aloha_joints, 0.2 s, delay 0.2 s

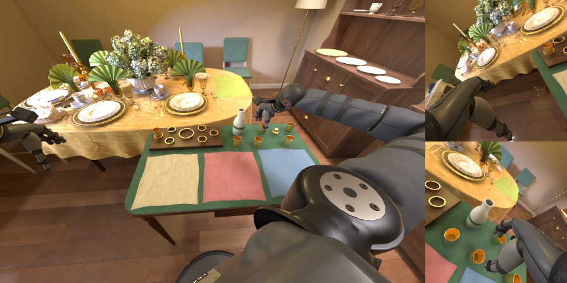R joints 85 108 -88 116 -116 61 -131, 394 -562 941, 0 1 -100, 84 -54 0, 62, tips 15 8 124, 24 86 126, 6 85 125, -10 40 66, -22 39 60. L joints -55 147 51 90 95 -43 41, 641 160 1023, 0 0 -100, -97 26 0, 96, tips 15 12 123, 21 -106 124, 4 -106 125, -13 -107 122, -28 -104 102. Torso joints 643. Base. Head -38 45. Camera 115 -50 1357, 56 -43 -71, -61 -79 0
[-0.968, 2.558, 0.893, 1.574, 1.666, -0.748, 0.715, 1.00, 0.015, 0.012, 0.123, 0.021, -0.106, 0.124, 0.004, -0.106, 0.125, -0.013, -0.107, 0.122, -0.028, -0.104, 0.102, 1.492, 1.881, -1.534, 2.027, -2.028, 1.058, -2.286, 0.65, 0.015, 0.008, 0.124, 0.024, 0.086, 0.126, 0.006, 0.085, 0.125, -0.010, 0.040, 0.066, -0.022, 0.039, 0.060, 0.643, 0.000, 0.000, 0.000, -0.662, 0.786]

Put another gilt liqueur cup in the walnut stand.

[-0.966, 2.558, 0.894, 1.575, 1.667, -0.750, 0.715, 1.00, 0.015, 0.012, 0.123, 0.021, -0.106, 0.124, 0.004, -0.106, 0.125, -0.013, -0.107, 0.122, -0.028, -0.104, 0.102, 1.483, 1.909, -1.545, 1.815, -1.968, 0.988, -2.411, 0.65, 0.015, 0.008, 0.124, 0.023, 0.086, 0.125, 0.006, 0.086, 0.125, -0.010, 0.040, 0.066, -0.021, 0.039, 0.059, 0.642, 0.000, 0.000, 0.000, -0.663, 0.786]
